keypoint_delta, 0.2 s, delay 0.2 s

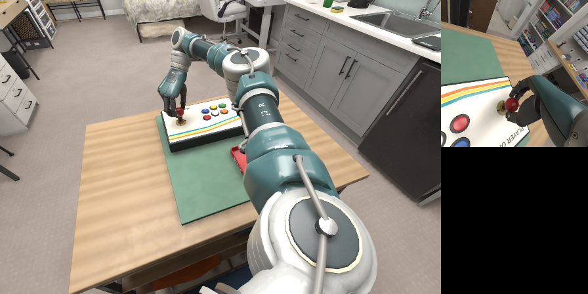R -149 436 573, -1 100 0, -47 -1 -88, 30, tips 14 22 125, 24 67 125, 6 67 126, -10 43 56, -22 42 51. Head -56 47. Camera 555, 0 74 68, 100 0 0

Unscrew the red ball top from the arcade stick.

R500503500530499487473500512t501494499i500507500m500508500r500499502l500499501
